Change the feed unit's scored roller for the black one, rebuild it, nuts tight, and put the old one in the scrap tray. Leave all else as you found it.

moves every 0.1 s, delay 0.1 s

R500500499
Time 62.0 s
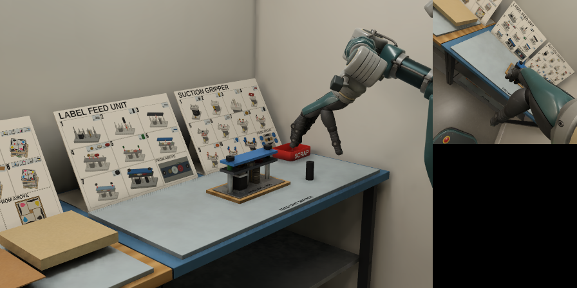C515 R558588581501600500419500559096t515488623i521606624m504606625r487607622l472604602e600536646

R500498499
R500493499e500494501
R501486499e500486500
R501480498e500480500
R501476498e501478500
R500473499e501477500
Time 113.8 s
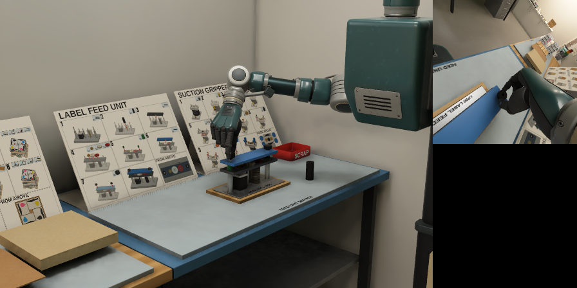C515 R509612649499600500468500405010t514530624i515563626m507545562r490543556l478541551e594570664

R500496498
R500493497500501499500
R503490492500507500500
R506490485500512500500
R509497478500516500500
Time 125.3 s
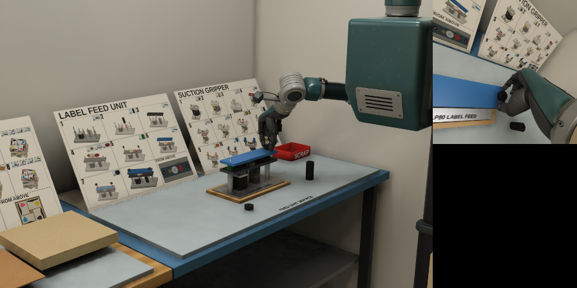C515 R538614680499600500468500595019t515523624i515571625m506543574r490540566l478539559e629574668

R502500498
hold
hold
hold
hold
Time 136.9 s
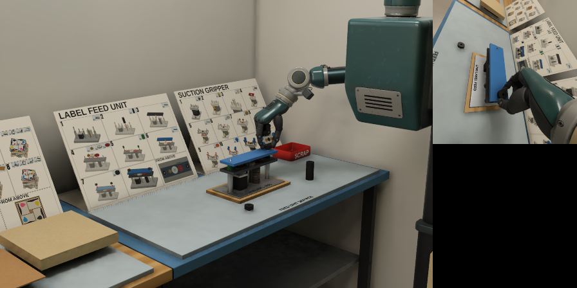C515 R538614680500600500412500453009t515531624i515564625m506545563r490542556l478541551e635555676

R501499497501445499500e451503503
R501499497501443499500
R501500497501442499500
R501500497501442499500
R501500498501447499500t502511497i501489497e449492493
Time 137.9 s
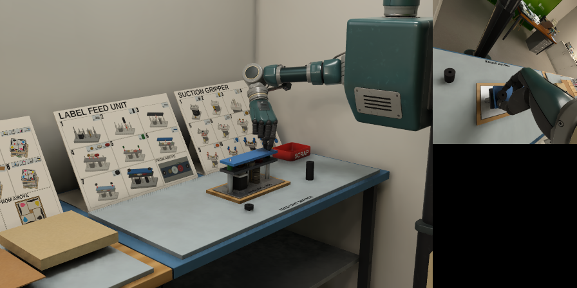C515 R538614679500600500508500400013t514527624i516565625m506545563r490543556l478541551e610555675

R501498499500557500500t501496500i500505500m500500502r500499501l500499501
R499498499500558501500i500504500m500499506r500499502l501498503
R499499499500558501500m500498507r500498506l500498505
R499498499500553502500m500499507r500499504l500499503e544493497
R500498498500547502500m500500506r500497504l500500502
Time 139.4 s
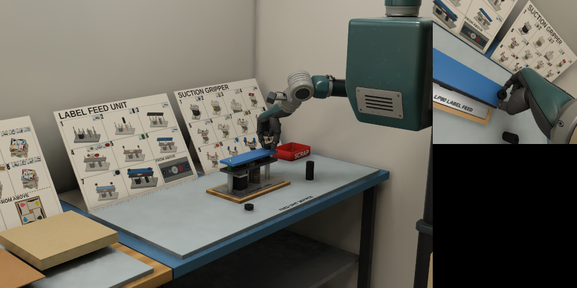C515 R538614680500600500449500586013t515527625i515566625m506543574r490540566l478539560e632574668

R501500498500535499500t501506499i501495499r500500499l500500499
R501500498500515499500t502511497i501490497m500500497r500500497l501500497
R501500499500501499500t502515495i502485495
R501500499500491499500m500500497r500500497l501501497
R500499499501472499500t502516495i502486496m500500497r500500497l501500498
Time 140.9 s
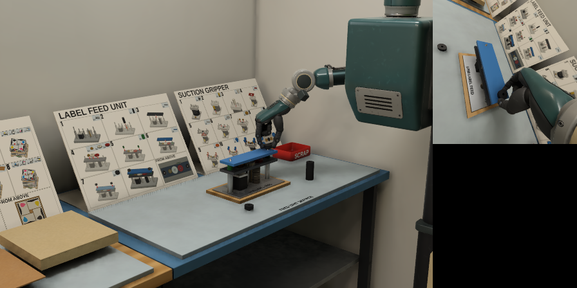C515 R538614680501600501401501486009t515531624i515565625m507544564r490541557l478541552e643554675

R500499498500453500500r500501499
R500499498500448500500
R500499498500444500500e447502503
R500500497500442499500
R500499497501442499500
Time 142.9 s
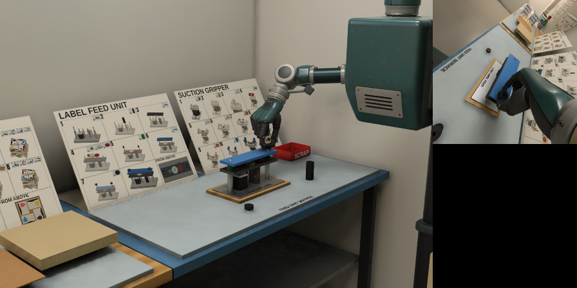C515 R539614679502600500420502440018t515524625i515570625m507544566r490541559l479540553e636555676

R500499499500543501500m499500506
R499499498500541501500m499500505r500500504l501500502
R499499497500540501500r500500502e513511493
R500500497500542501500m500500502r500500502e507529488
R500500498500547501500l500500502e500541484
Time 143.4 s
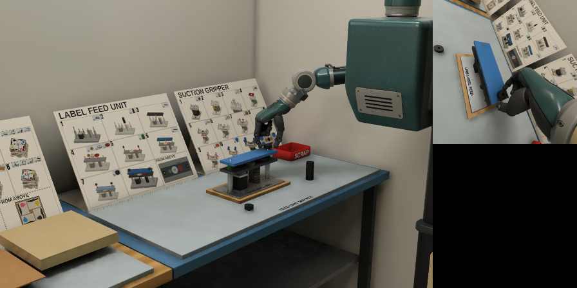C515 R538614679501600500401501512019t515523625i515571625m506543573r490540565l479539557e644558673

R500500499500551500500t500505500i499497500l500500502
R500500499500554500500t500506500i500496500l500500502
R500500500500556500500t500506500i500495500
R501500499500557500500t500505500i500495500
R501500499500552499500t500500499i500495500
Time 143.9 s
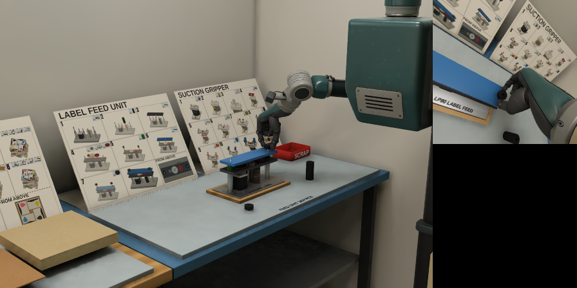C515 R538614680499600499451500587012t514528625i515567625m506543574r490540566l479539560e632575667

R500500498500533499500i500495500
Rt502500500i501494500
R501500498500500499500t501507499i500495498r500500499
R501500498500490499500t501513497i501490496m500500497r500500497l500500498
R500500498501470499500t501519495i502485495l501500497
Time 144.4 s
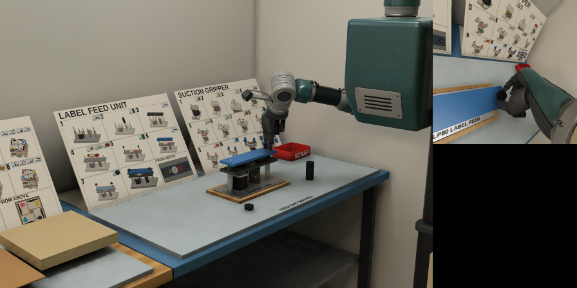C515 R538614680499600500487500599011t515527625i515563626m506543574r490540566l479539560e624579665

R500500498501452499500t501517495m500500497r500500497
R500499498500443499500m500500497r500500497l501501497
R500499498500443500500i503484495m500500497r500500497
R499499498500446500500t500514496m500500497r500500497l500500498e527464512
R499499497500449500500m500500497r500500497l500500498e515456516
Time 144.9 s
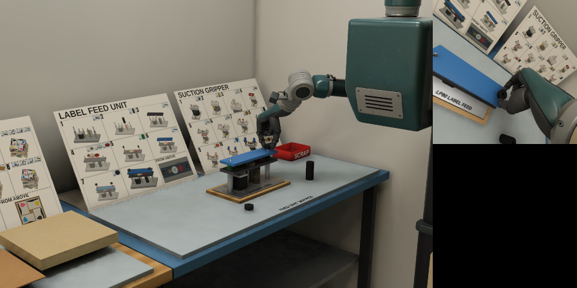C515 R538614680501600500415501553008t515531624i515564626m506544569r490540561l479540555e643565671

R500499497499453501500e505459515
R500499498499458501500t502514496i502483494m500500497r500501497l500501498
R500499499500460500500
R500499498500458500500i502484494m500500497l500501498
R500499498499455500500m500501498r499501499
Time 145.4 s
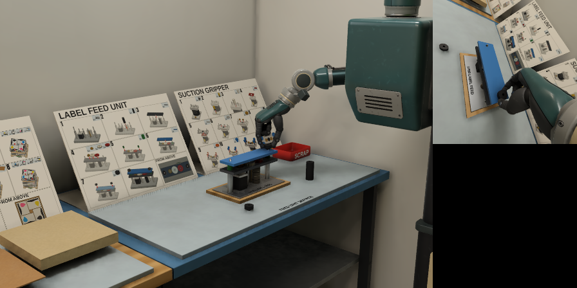C515 R538614680501600501403501476009t514530624i515564625m506544565r491541557l479541552e640555675

R500499498500451500500
R500499498500447500500e455505503
R500499498500444500500r500502499l500501500
R500500498501442500500
R500500497501442500500e442494497
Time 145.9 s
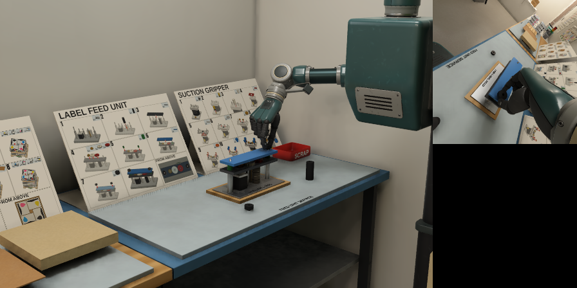C515 R538614680500600500461500408009t514530624i515564625m506545563r490543556l478542551e617557676

R500500497501442499500
R501500498501456499500t501508498i501492498
Rt500501500i500501500
R501500499501509499500t499500500
R501500499501535499500t499499500i500502500e527504505
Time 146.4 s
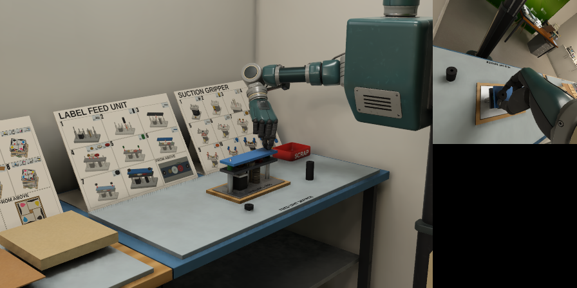C515 R538614679500600499529499404011t514528624i515564625m506545563r490543556l478542551e602554674

R501500499500551500500t500499500i500502500
R501499500500557500500t501498500i500503500
R501498499500558501500t501496499i500505500m500499504r500500503l501498502e555502502
R501498499500558501500t501496499i500504500m500499507r500498506l500499503
R500498499500555501500t501497500i500502500m500498507r500499504l501498505
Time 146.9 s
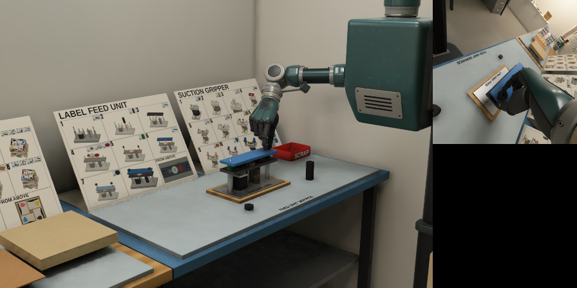C515 R538614679501600500441501419017t514525624i515569625m506544565r490543557l478541552e629556676

R500499499500550501500m500500506r500498505l500499504
R499499498500546502500m500500504r500499504
R500499498500543502500r500498503l500500502e523500495
R500499497500542501500m500500502r500500502e517514491
R500500497500543500500r500500502l500500502e509529487
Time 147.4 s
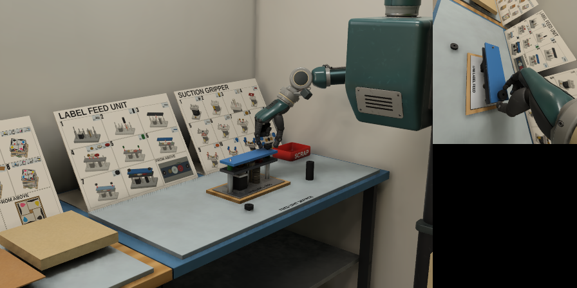C515 R538614680501600500401501485019t515523624i515571625m506543573r490540564l478540557e642555675

R500500498500547501500e500541482
R500499500501551501500t500503500i500498500l501499502e491542482
R501499500501555500500t500505500i500496500
R500499499500557500500t500505500
R500500499500557500500t500504500i500496500
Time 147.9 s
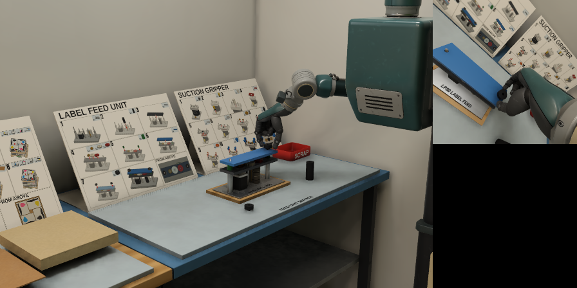C515 R539614679500600499424501565016t515525624i515569625m506543574r490540566l479539560e641572667

R500500499500554499500t500504500i500496500
R500500498501536499500t501499500i500496500
R500500498501516499500t501499500i500496500
R501500499500502499500t501504499i500497499
R501500498500493499500t501511498i501492498m500501498r500500498l500501498
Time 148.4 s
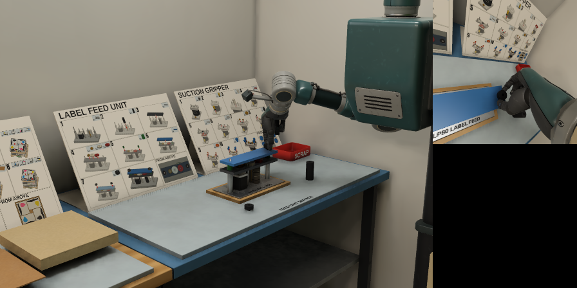C515 R538614680499600500488500599012t515527625i515565626m506543574r490540566l479539560e624583661

R500499498501474499500t501516496i502487496m500500497r500500497l500500497
R500499498501455499500t501516495i502486495m500500497l501500497e540477513
R500499498500444499500i503484495m500500497r500500497l501500497
R500498498500442500500t500515496m500500497r500500497
R499498498500444501500i502484495m500500497r500500497l500500498
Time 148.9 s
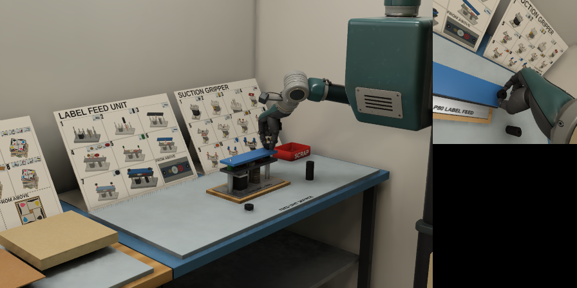C515 R539614680502600500430501571008t516531624i516564625m507544570r490540562l479539556e640573667

R499498497500446500500m500500497r500500497l500500498e518461516
R499498497499450500500e506457519
R500498498499455501500m500500497r500501497l500501498e498466515
R500498498499457501500
R500498498500456501500t502514496i503483495m500500497l500501498
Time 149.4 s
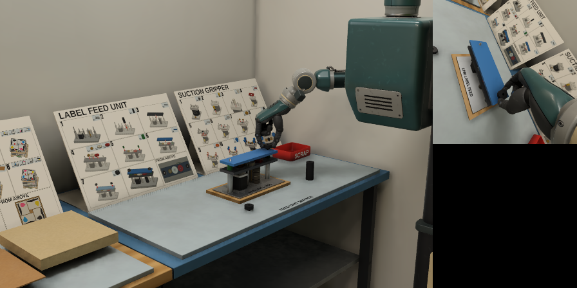C515 R538614680501600501401501490008t515531624i515564625m507544566r490541558l479540553e642557674

R500499498500455500500i503484495m500501498r499501499
R500499498500451500500
R500499497500446500500
R500499497500443500500i502483495m500501499r500501499l500501499
R500500497501442499500e442495500
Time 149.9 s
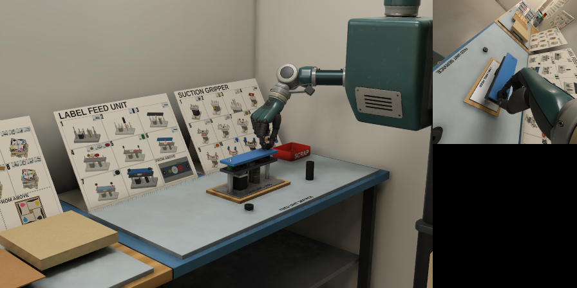C515 R538614680500600500436500423009t515531624i515564625m507544563r490542557l478541551e628560675

R500500497501442499500
R501500498501443499500
R501500498501457499500
R501500498501479499500
R502500499501494499500
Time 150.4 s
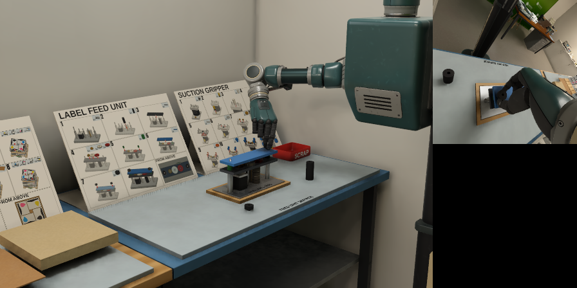C515 R538613679500600499530499405010t516529625i515563625m507545562r490542556l478542551e602556673

Rt500516495i503486495r500501500
R501500499i502486495
R501500499501502499500t500508498i501493498
R501500499501504500500t501500500i499500500r500499500
R501500499501518500500t501499500i500501500e513501503
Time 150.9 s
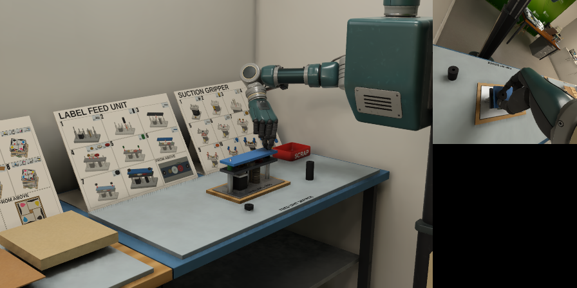C515 R538613679501600500531500405011t515529625i515563625m507545562r490543556l478542551e601556673

R501500499500538500500t501498500i500501500
R501499499500552500500t501498500i500502500
R501499500500557501500t501497500i500503500e554507504
R500498499500558501500t500496500i500505500m500499505r500499502l500500503
R500498499500558501500t500497500m500499506r500499506l500499503
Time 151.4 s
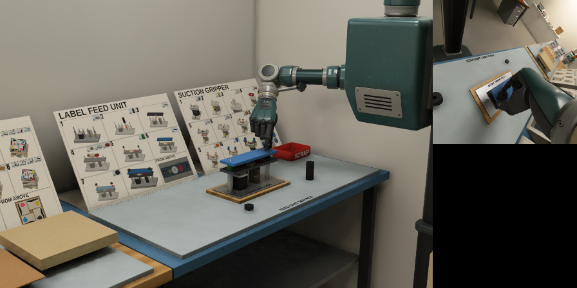C515 R539614680501600501457501410017t516525625i515567625m507545562r490542556l478542551e624559675

R499498498500555502500i500502500m500500506r500500505l501498506
R499498498500551502500m499500506r500499503l500499503
R500498498500547502500m499500505r500500502e531491497
R500499498500545502500m500499504r500500502l500500502e523499495
R499499498500544501500t500501500m500500502r500500503e516516490
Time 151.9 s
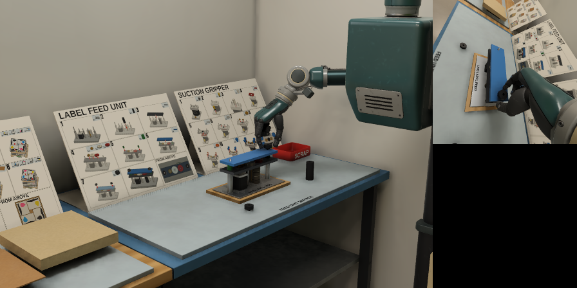C515 R539614680501600501402501480020t515523625i515571626m506544572r490541562l478540556e643557674

R499500497499546501500m500500502e506534484
R500499498500550501500r500500502l500500502e496541481
R501500499500554500500t500506500i500495500r500500502l501499502
R500500500500557500500
R500500500501558500500t500506500i500494500
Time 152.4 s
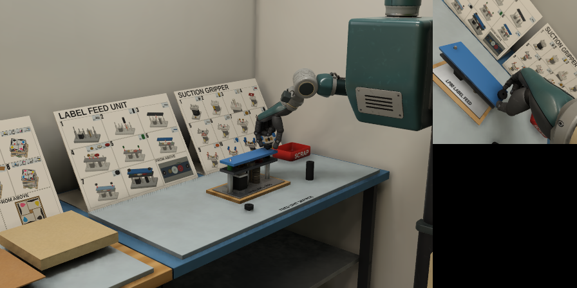C515 R539614679500600499417501555017t516525625i515570626m506544574r490541566l478539559e642572667

R500500499501558500500t499505500i500494500
R500500498500548500500t500500499i500494500
R500500498500528499500t501504499i500497499
Rt502510497i501492497m500500498r500500498l500500499
R501500498500499498500t503517495i502487495m500500497r500500497l500500497
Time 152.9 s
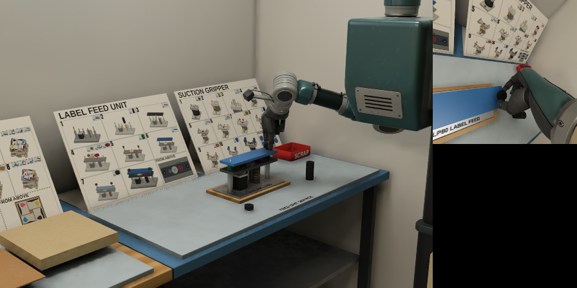C515 R538614680499600500487500599011t514528625i515564626m506544574r490541566l479539560e624584660

R500499498500487499500t503518495i502485495l501500497
R500499498501468499500m500500497r500500497e530484511
R500499498501453500500m500500497r500500497l501501497
R500498498500448500500m500500497
R499498498500448500500t500516495i503484495m500500497r500500497l500500498
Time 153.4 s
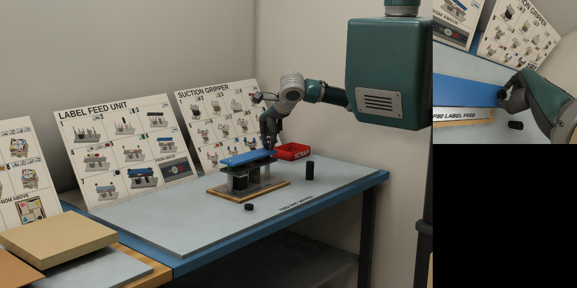C515 R539614680501600500443500582009t516530624i515564625m506544570r490540562l480539555e637576665

R499498498500448500500t499515496m500500497l500500498
R499498497500450500500m500500497r499500497l500500498
R499498497499452501500e507475511
R500498498499454501500m500500497r500501498l500501498
R500498498500454501500
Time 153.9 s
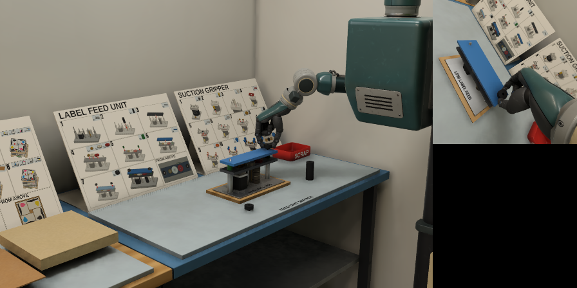C515 R538614680501600500400501507009t514531624i516565626m506544566r490540558l479540553e644564671

R500498497500454500500
R500499498500452500500m500501499r499501499l500501499
R500499497499449499500
R500499497500447499500
R500499497500448500500t502513496i502485495r500501499
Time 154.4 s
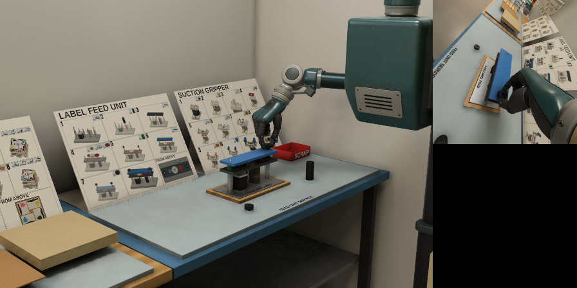C515 R538614680501600500430501429009t513531624i516565626m506545563r490542556l478541551e627564673

R500499497500464500500t502506498i501493498
R501499498500486500500t501500500i500501500r500499500
R502499498501514499500t500501500r500499501
R502499499500537499500t499500500i500503500
R501499499500549500500t500499500i500503500e544501498
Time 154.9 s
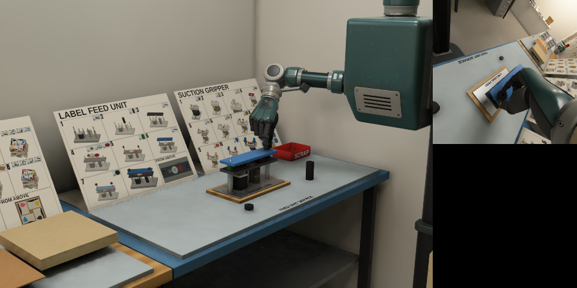C515 R538614679500600500457500410012t513528625i515565626m506545563r490541556l478541551e621564673

R500499500500552501500t501497500i500504500
R499499499500552501500t502494500i500505500m500499505r500499504l501498502
R499499498500550501500t502496500i500503500m500498507l500498505e532500494
R499499497500549501500i499500500m500498508r500501505l500499504e522516487
R499498498501549502500i500499500m500500506r500500505l500499506e512532480
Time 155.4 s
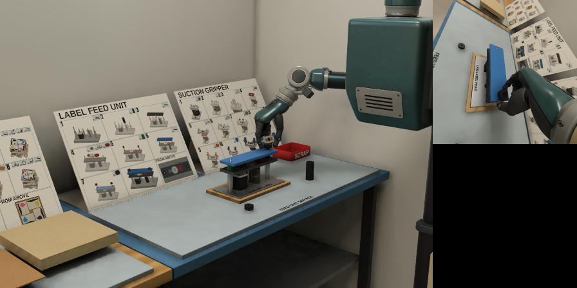C515 R539614679502600500403502476019t514524625i515572626m506544567r490540560l479540553e641564672

R500499499501550501500i500499500m500500502r500499504
R500499500501551501500m500500502r500499503e492528484
R500499500501552501500t500506500i500494500m500500502r500500502l501500502
R500500499500553501500
R500499499500553500500t500506500i500494500
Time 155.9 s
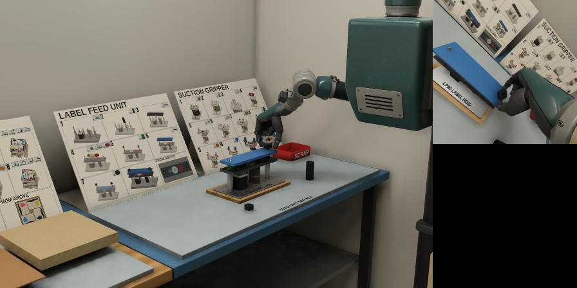C515 R539614679500600499421501561017t515525625i515570626m507543573r490540565l479539559e640579663

R500500499500553500500t500505500i500494500
R500499499501544499500t500501499i500498499
R500499498501526499500t502507498i501493498m500500499r500500499l500501499
Rt503513496i502488496m500500497r500500497l500500497
R500499499501499500500t503517495i502484495
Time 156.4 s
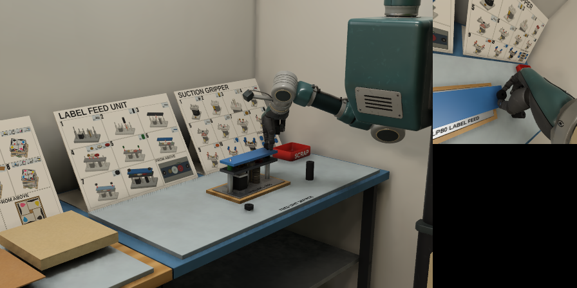C515 R539614679500600500488500599010t514529624i515565626m507543574r490540566l479539559e622590655

R499499499501486500500t503514496i501487496m500500497r500500497l501500497
R499498499500468499500t503509498i501493498m500500497r500500497l501501497e530485513
R499498498500454499500t503507498i501494498m500500497
R499498498500448500500m500500497r500500497l500500498
R499498497500447501500t500509498i501492498m500500497l500500498
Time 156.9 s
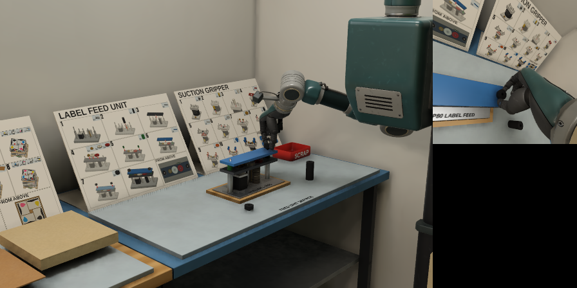C515 R539614680501600500451501587009t516530624i515564625m507543569r490540561l479540555e632585660

R499498497500447501500i502489497m500500497r500501497l500500498
R499498497500448500500t500510497i502487496m500500497l500501498
R499498497500449500500t501511497i503485496m500500497r500501498e507471517
R499498497499450501500t501514496i503483495m500501498l500501499e498468519
R500498497499451501500r499501499l500501499
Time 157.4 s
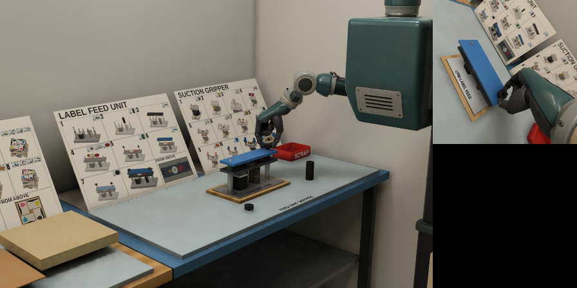C515 R538614680502600501401502512009t515531624i515565625m507544564r490541558l479540552e643571667

R500498497499451500500m500501499r499501499
R500498496500450500500l500501499
R500498497500448500500
R500498497500447499500
R500498497500451499500e452491505
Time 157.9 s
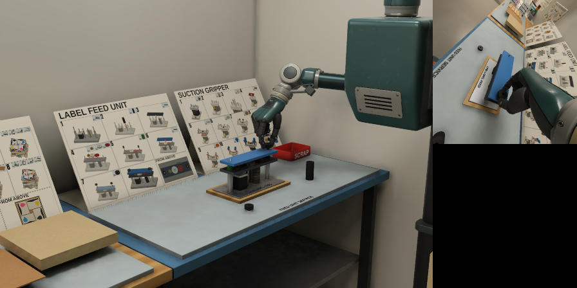C515 R538613680500600501429500430009t514531624i515565625m507545563r490542556l478542551e630566672

R501498497500465499500
R501498498500480500500
R501499499
Rt502510497i501489497r500501499
R500500499501500499500t502506498i501493498
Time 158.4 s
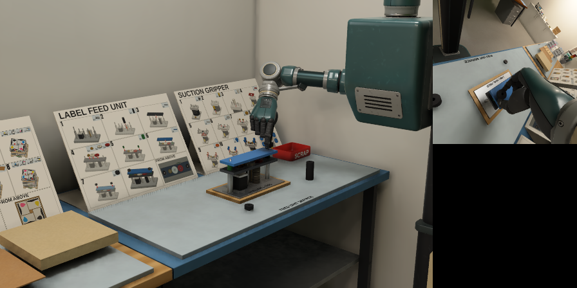C515 R538613679500600500475500403009t515530624i516564625m507545563r490542556l478542551e615563673

Rm500500501r500501500l500500501
Rt501507498i501493498r500500501
R500499499t500507498
R500496499
R502493498500501500500
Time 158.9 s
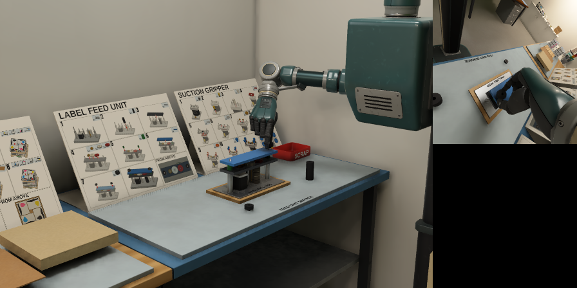C515 R538613679501600500475500403010t516529624i515564625m507545563r490543557l478542552e615563673

R508490495500507500500
R514491492500513500500
R521498490500517501500
R524507488500518501500
R525512488500519500500t500508498i501492498l501499500
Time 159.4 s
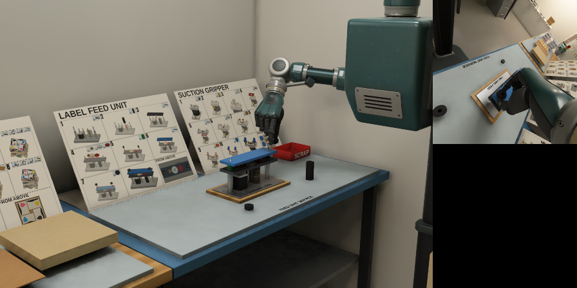C515 R543610677500600500460500408010t516529624i515564625m507545563r490543557l478542552e626563674

R523514488500519500500t500507499i501493499
R522516488500519500500
R522518489500519500500i501493498m500500501
R521519490500518501500
R519520490500518501500
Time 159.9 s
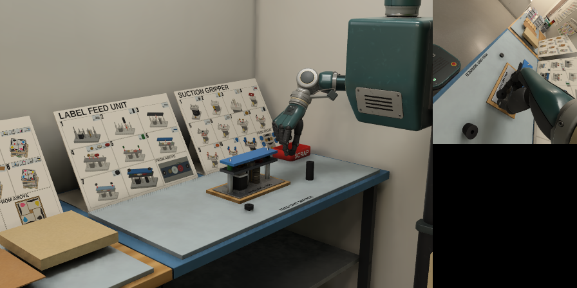C515 R556618672501600501431501427010t515529624i515564626m507545564r490543557l478541552e648563670

R517523491499519500500
R514524492500519500500
R511526494500518500500
R509527495500518501500
R506527496500517501500
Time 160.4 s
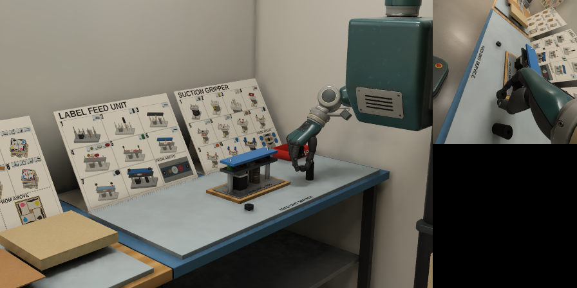C515 R565631668501600500410500457010t515529624i515564625m507545564r490543557l478541552e663561665

R503523497500515501500t500508498i501492498e505501496
R501516498500509500500
R500510499t500507498i501493498
R500505499
Rt501507498
